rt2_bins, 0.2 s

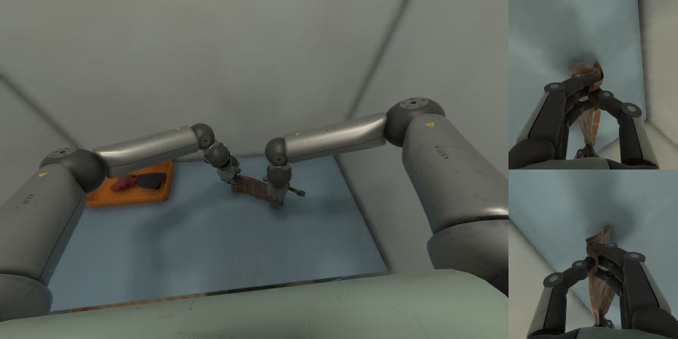R 509 -145 932, 30 -15 -94, -82 46 -33, 0, tips 0 -6 142, 23 7 144, 0 12 146, -23 6 144. L 603 32 933, 30 -17 -94, 81 -47 34, 0, tips 0 5 143, 23 -3 144, 0 -12 147, -23 -3 144. Base. Head -6 53. Camera 130 -8 1590, 60 -6 -80, -10 -100 0

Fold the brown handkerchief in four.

0 128 121 129 125 123 114 255 128 128 128 128 128 128 128 128 128 128 128 128 137 116 129 125 124 115 255 128 128 128 128 128 128 128 128 128 128 128 128 128 128 128 128 128
